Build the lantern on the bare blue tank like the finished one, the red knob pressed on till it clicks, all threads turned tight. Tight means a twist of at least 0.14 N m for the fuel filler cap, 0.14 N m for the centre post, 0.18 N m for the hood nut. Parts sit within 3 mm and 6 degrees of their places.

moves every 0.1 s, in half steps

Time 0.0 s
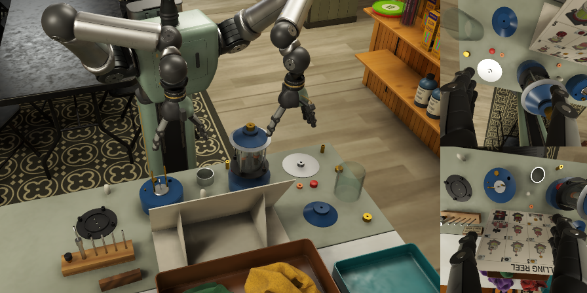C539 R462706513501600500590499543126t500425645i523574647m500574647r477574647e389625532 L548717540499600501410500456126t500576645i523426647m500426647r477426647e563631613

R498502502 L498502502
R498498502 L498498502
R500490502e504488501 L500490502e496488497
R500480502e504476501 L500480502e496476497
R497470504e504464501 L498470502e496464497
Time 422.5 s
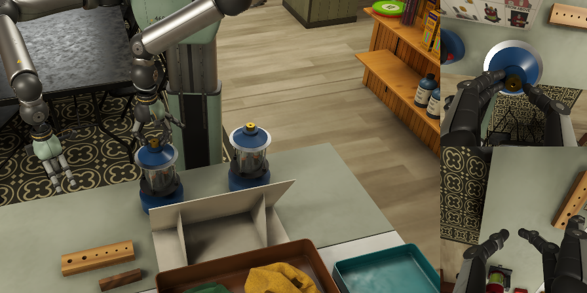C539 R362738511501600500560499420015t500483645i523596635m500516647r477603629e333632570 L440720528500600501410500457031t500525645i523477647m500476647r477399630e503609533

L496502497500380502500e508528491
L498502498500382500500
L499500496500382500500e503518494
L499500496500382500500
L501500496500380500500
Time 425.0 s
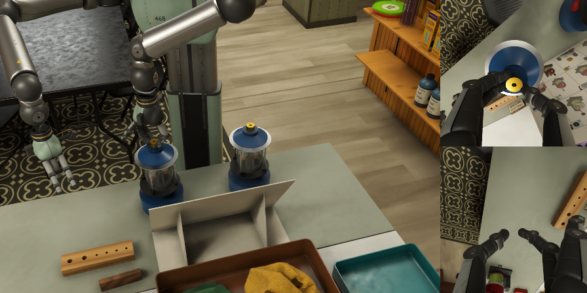C539 R361738511501600500560499420015t500483645i523596635m500516647r477603629e333632570 L440721524500600500592500460020t500520644i523486645m500482646r477407637e505613532

L498502508500620498500t500490497
L500502508500620498500t500489497i500504499m500511497r500505503
L502502511500618500500e481462517
L504502511500618500500i500505499r500504502e478462518
L504502509498618500500i500504499r500504502e476464520
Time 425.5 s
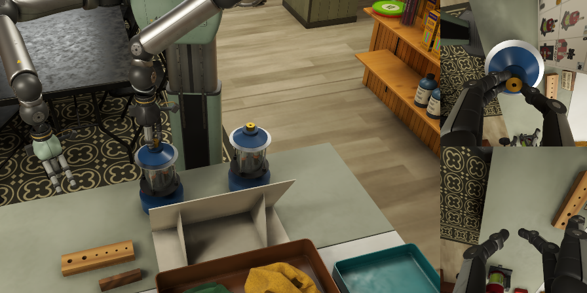C539 R361738511501600500560499420015t500483645i523596635m500516647r477603629e333632570 L439721526500600500505500400019t500519644i523487645m500483647r477414642e500605535

L506502509500620500500e478464520
L509504508500620500500m500511496r500504502e478466520
L509504508500618500500e478468520
L511504506500614500500
L511504504498612500500r500503501
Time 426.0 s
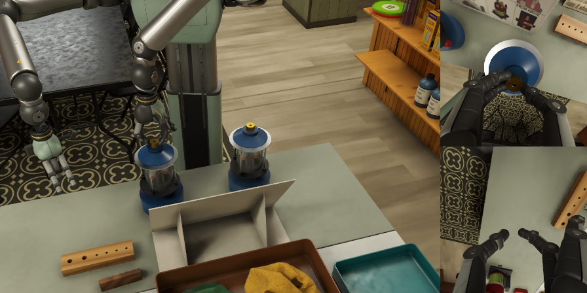C539 R362738511501600500560499420015t500483645i523596635m500516647r477603629e333632569 L440721528500600500414500450019t500519644i523487645m500483646r477419644e494596541

L510502502498614500500e497490507
L510504502500614500500e502496502
L510504500500614500500r500502501e502496502
L510502500500614500500e497490506
L508502500500614500500e502496502
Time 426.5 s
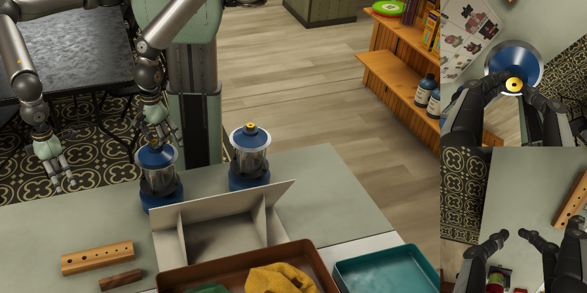C539 R362738511501600500560499420015t500483645i523596635m500516647r477603629e333632569 L442720528500600500420500559019t500519644i523487645m500483646r477422645e493593543

L506504499500602500500t500492497i500503499m500507498e500496502
L504504501500562500500t500498499i500501499m500502499r500499500
L502502502500510500500t500501500i500499500m500499500e512514488
L497502506500450500500e541546465
L497502506500402502500t500501500
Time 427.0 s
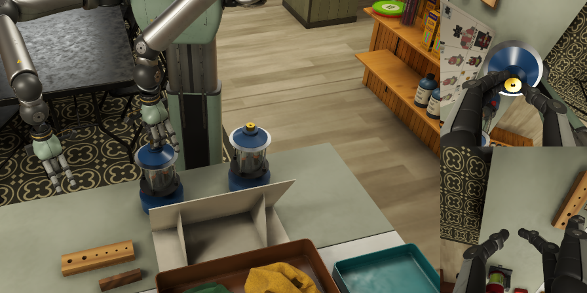C539 R361738511501600500560499420015t500483645i523596635m500516647r477603629e333632570 L442721528500600500427500569023t500520644i523486645m500480647r477421645e497597539

L497502504500384502500t500502500i500499500m500501500
L495500503500380500500t500504500i500497500m500498500
L493500503500380500500t500505500i500496500m500496500
L494500501500380500500m500497500
L494502499500382502500t500502500i500495501m500498500r500490494
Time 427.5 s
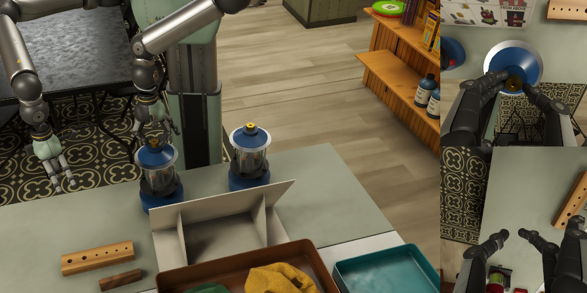C539 R361738511501600500560499420015t500483645i523596635m500516647r477603629e333632570 L440721528500600500406500465030t500525645i523482645m500477647r477421645e503608534

L496502497500380502500i500495501r500487493e508530489
L499500496500380500500i500495501m500499500r500486492
L499500496500382500500r500487491e503520494
L499502496500382500500r500489491
L501500496500380500500e503522494
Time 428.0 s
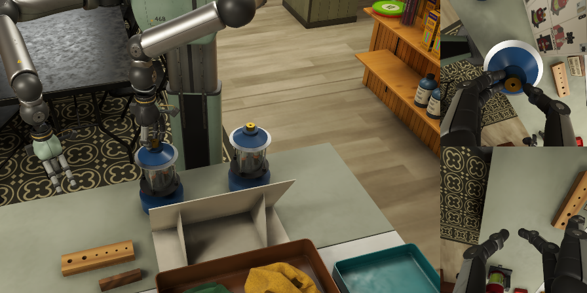C539 R362738511501600500560499420015t500483645i523596635m500516647r477603629e333632570 L439721526500600500479500402031t500525645i523477646m500476647r477405635e505616531

L503502496500382502500r500493494
L505500495500380502500r500494494e511522494
L507502497502380500500r500496496e504504499
L507502497500380500500r500496496
L508502500500382500500r500498498e504506499
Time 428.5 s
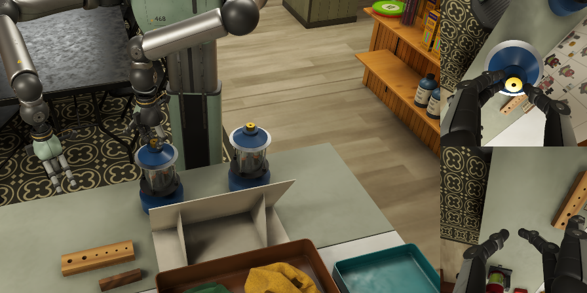C539 R362738511501600500560499420015t500483645i523596635m500516647r477603629e333632570 L440721525500600500585500447031t500525645i523477646m500476647r477401632e507621530

L510502502500382502500e506490501
L510500502500382502500e506490501
L509500504500380502500e504494501
L509502504502380500500r500498498e506500499
L507500503502392500500e507512497
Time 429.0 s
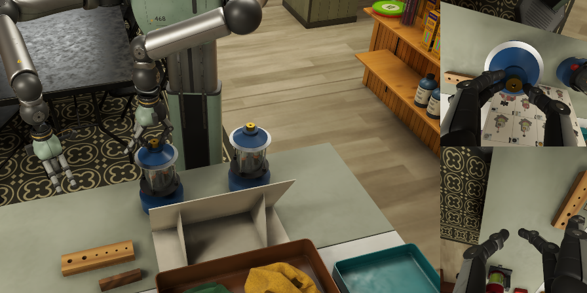C539 R362738511501600500560499420015t500483645i523596635m500516647r477603629e333632570 L442721525500600500586500551031t500525645i523477646m500476647r477402633e509620530

L505502505500434500500e507512497
L504502503500478500500r500498498
hold
L502500502
hold
Lm500501500r500493494
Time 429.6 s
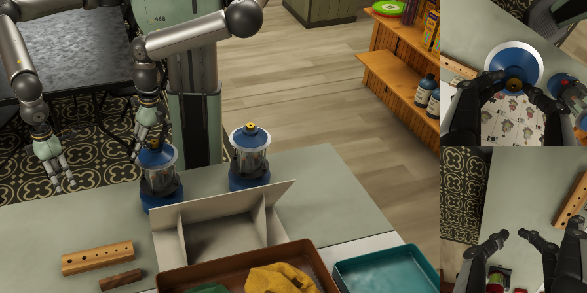C539 R362738511501600500560499420015t500483645i523596635m500516647r477603629e333632570 L442721525500600500575500566031t500525645i523477646m500476647r477404635e510622529

Lt500497501i500503501m500505500
Lt500496501i500504501m500506500e498488502
L504502501t500496500e497478504
Lt500494500i500506500m500505500e493476505
Lt500496500i500502500m500501500
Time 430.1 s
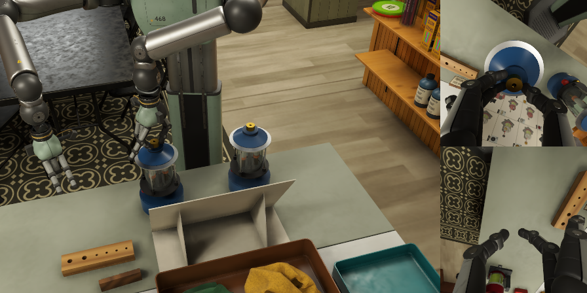C539 R362738511501600500560499420015t500483645i523596635m500516647r477603629e333632570 L442721525500600500575500566023t500521645i523482647m500481647r477399631e509619530

L504500503500502500500t500496499i500503499m500504499r500499499
L502500502500532502500t500495498i500503499m500506498r500503502
L498502500500578500500i500503498r500506505
L496502501498608500500t500493498i500504499m500509498r500507506
L495502503498618500500i500504499m500509497r500505504
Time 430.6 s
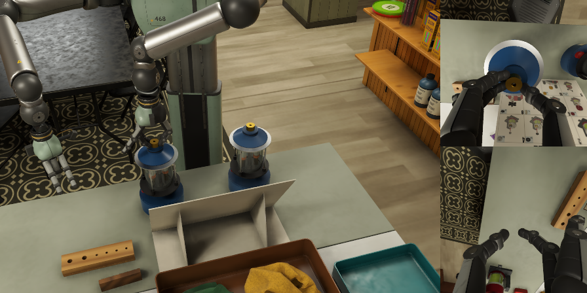C539 R362738511501600500560499420015t500483645i523596635m500516647r477603629e333632570 L442721524500600500599500512020t500519645i523485646m500482647r477406637e507616531

L495500505500620500500t500492498i500505499m500510497r500504503
L497502506500620498500t500491497m500511496
L498502508500620500500t500490496i500505498m500512496r500503502e477464514
L500502508500620500500t500489496i500506498m500513496e477460516
L502502509500618500500t500488495m500513495e477466516
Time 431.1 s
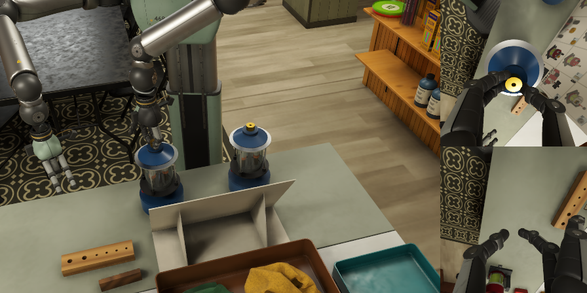C539 R361738511501600500560499420015t500483645i523596635m500516647r477603629e333632570 L439721525500600500564500423019t500518645i523486646m500482647r477411640e502608534

L504502511498620498500i500506498r500501501e476464518
L506502509498620500500e476464520
L508502510500620500500e478464520
L511502508500620498500e475466522
L511504508498620498500e475468522
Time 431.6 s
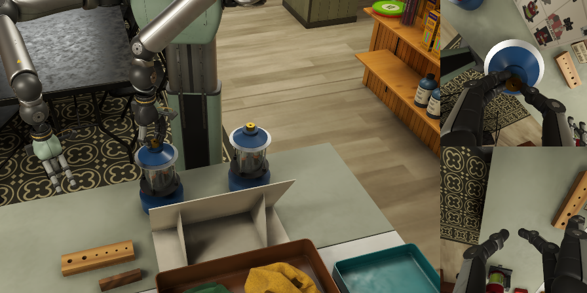C539 R361738511501600500560499420015t500483645i523596635m500516647r477603629e333632570 L439721527500600500449500414018t500518644i523487645m500483647r477413641e496599539

L511504506498616500500e482474517
L513502505500614500500e497488507
L514502503500614500500e499492506
L514502501500612500500e501492504
L513502498498614500500e497490506
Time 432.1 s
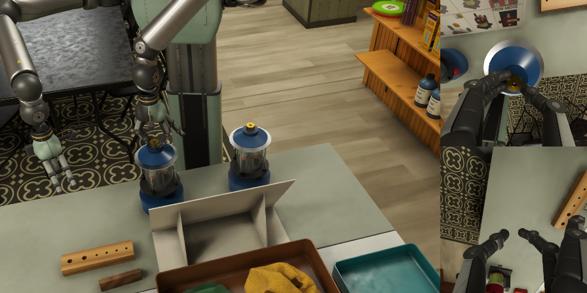C539 R362738511501600500560499420015t500483645i523596635m500516647r477603629e333632569 L441721528500600500400500492018t500519645i523487645m500483647r477413641e494595542

L513502498498612500500e497492506
L511502496500614500500e497492506
L509502496500614500500e502496502
L507502495500600500500t500492497i500503499m500508497e502498500
L504502499500556500500t500498500i500501500m500502500r500499500
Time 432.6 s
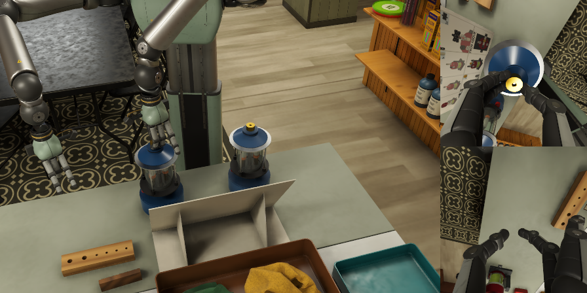C539 R362738511501600500560499420015t500483645i523596635m500516647r477603629e333632569 L443721527500600500445500584019t500519645i523487645m500483647r477413641e494594542

L502502502500504500500t500501500i500499500m500499500e517518485
L499502504500444502500e541546465
L497502504500400502500t500501500i500499500m500499500
L497502504500382500500t500501500i500499500r500501501
L493502503500380500500t500503500i500496500m500497500
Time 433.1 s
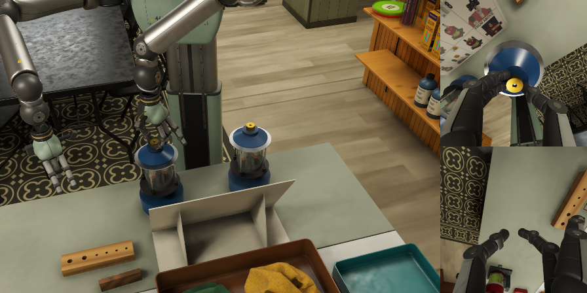C539 R362738511501600500560499420015t500483645i523596635m500516647r477603629e333632570 L442721528500600500404500528024t500522645i523485646m500481647r477412641e501603536

L493502503500380500500t500505499i500492500m500495499r500494496
L494502501500382500500t500505499m500495499r500492494
L496502499500380500500t500503500i500494501m500496500r500488491
L496500497500380500500t500501500m500499500
L498500498500382502500
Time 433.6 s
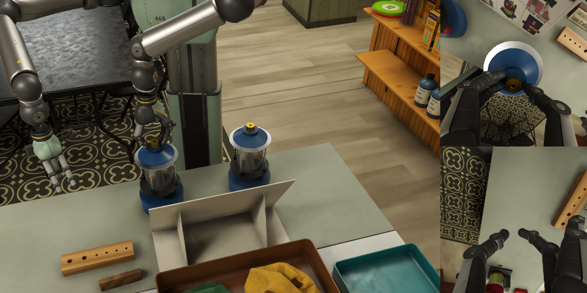C539 R362738511501600500560499420015t500483645i523596635m500516647r477603629e333632570 L440721527500600500432500427033t500526645i523477646m500476646r477403634e504613532

L498500498500382502500t500499500r500496496e503516496
L499502496500380500500i500499500r500496496
L501502494500380500500
L503502496500382500500r500497498e507528493
L505500495500382500500e505510497
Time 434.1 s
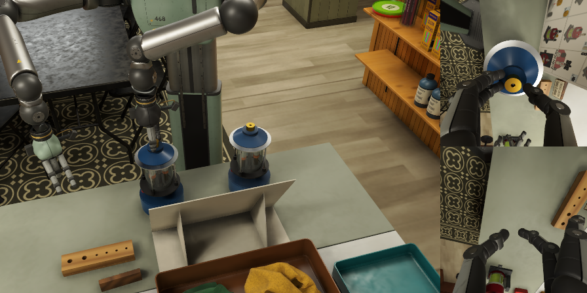C539 R362738511501600500560499420015t500483645i523596635m500516647r477603629e333632570 L440721525500600500536500407032t500526645i523476647m500476646r477401633e507620530

L507500495500382502500r500496496e506500499
L509502498500382502500r500497497e506504499
L508502502502382500500e506500499
L508500502502382500500e504490501
L508500502500380500500e506500499
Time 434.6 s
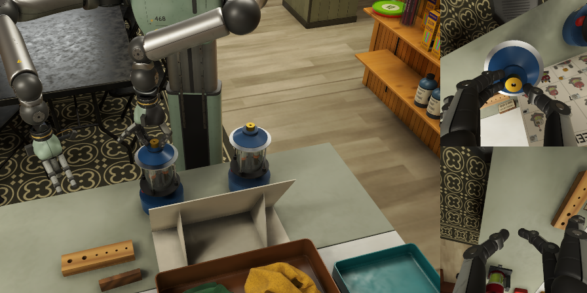C539 R362738511501600500560499420015t500483645i523596635m500516647r477603629e333632570 L441721524500600500600500490032t500525645i523476647m500476646r477398629e508620530

L509502504500380500500t500498500i500502500m500502500e506498499
L509502504500382502500t500496500i500505500m500504500e506502499
L507500503500396502500t500496500m500504500e511506498
L505502505500440500500t500496500i500505500m500504500e504504499
Lt500496500i500505500m500504500e496492501
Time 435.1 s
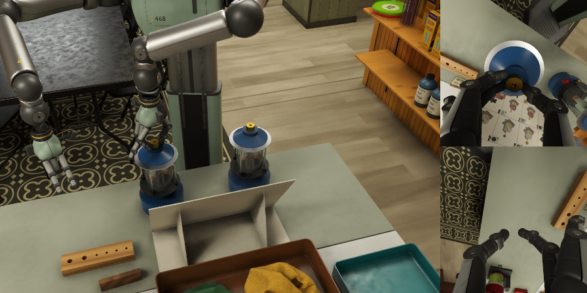C539 R362738511501600500560499420015t500483645i523596635m500516647r477603629e333632570 L443721525500600500575500566024t500522645i523481647m500480646r477398629e510622529

Lt500496500m500504500e495482503
L502502502500516500500t500501500i500503500m500504500e493476505
L500502502500560500500t500497499i500501499m500502499r500500501
L498502500500600500500t500493497i500504498m500504498r500505504
L496502501500616500500t500488496i500507497m500508497r500506505
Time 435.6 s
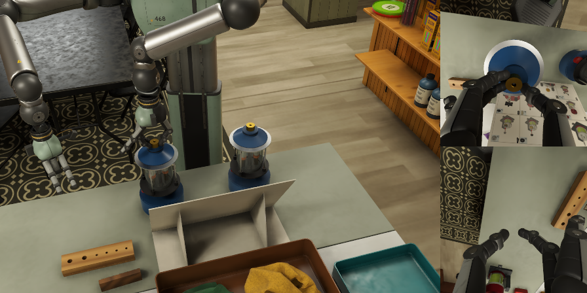C539 R362738511501600500560499420015t500483645i523596635m500516647r477603629e333632570 L442721524500600500598500521020t500519644i523485646m500482646r477400632e508617531

L495500503500618500500t500488496i500508497m500509497r500508507
L497500506500620500500m500509497r500506504
L497500507500622500500i500508498m500510497r500504503
L498500508498620500500e479462514
L500502508498618500500r500505503e474460517
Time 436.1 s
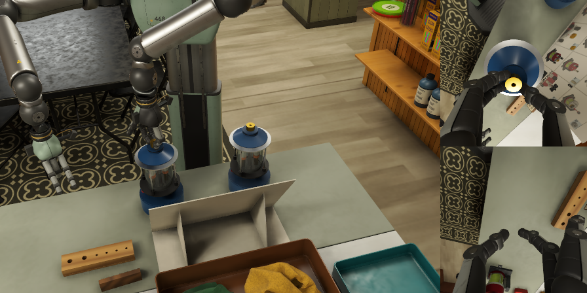C539 R361738511501600500560499420015t500483645i523596635m500516647r477603629e333632570 L440721525499600500562500422019t500518644i523486646m500482646r477409639e503610533

L502502511500620498500r500503502e474462517
L504502509500620498500e476466518
L506502509500618500500r500502501e478466518
L509502508498618500500e478464520
L511502508498618500500e475466522
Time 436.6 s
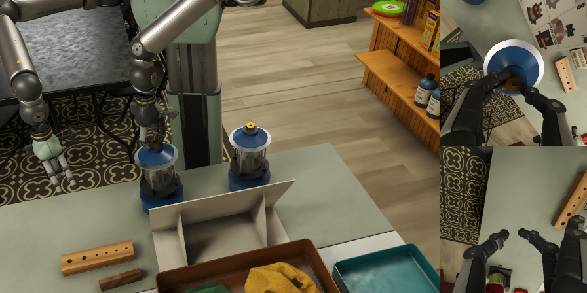C539 R361738511501600500560499420015t500483645i523596635m500516647r477603629e333632570 L439721527500600500458500409019t500518644i523487646m500482646r477414642e497601538

L513502507500618498500r500503501e477468522
L513504505500616498500e487478516
L513504505500614500500r500503502e501492504
L514502503500614500500r500505502e501490504
L514504501500614500500e502492502
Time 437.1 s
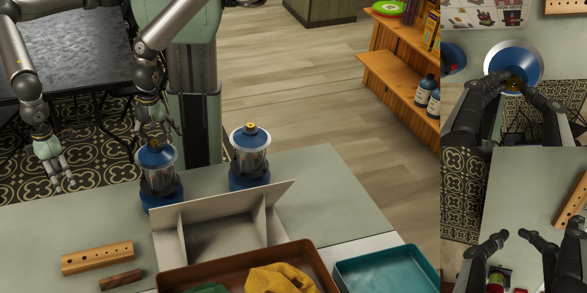C539 R361738511501600500560499420015t500483645i523596635m500516647r477603629e333632569 L440721528500600500401500484018t500519644i523487646m500483646r477417643e494596541

L513504498498614500500t500489496r500502501e497488507
L511504498498612500500r500502501e499492504
L511504496500612500500e497492506
L509504496500610500500t500491497i500505498m500508498e502498500
L507504497500574500500t500496499i500502499m500503499r500499500e507504497
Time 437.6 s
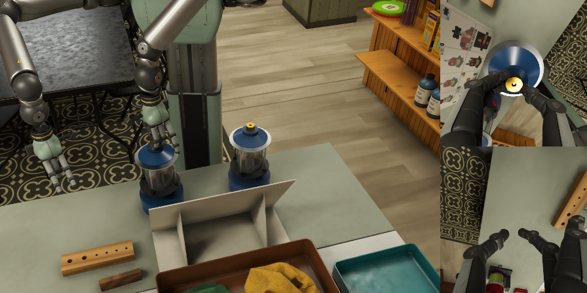C539 R362738511501600500560499420015t500483645i523596635m500516647r477603629e333632569 L443721527500600500442500582018t500519644i523487646m500483646r477422645e494594542

L504504499500532500500t500501500i500499500m500499500r500498499e509508494
hold
Lt500501500m500499500
Lt500501500i500499500m500499500
Lt500502500i500497500m500497500
Lt500506500i500493500m500494500r500495497
Lt500507500i500490500m500493500r500487492
